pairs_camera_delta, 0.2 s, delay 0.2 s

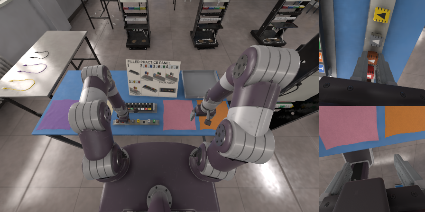R 246 75 716, 0 53 85, 100 0 0, 94. L -240 111 889, -1 52 86, -1 86 -52, 21. Base. Camera 852, 0 -52 -85

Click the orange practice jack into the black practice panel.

R: position x=+0 y=+0 z=+0 | L: position x=+0 y=-8 z=-13 rotation rx=+0.1 ry=+0.0 rz=+0.0 grip=-21 | base forward=+0 left=+0 turn_left=+0.0
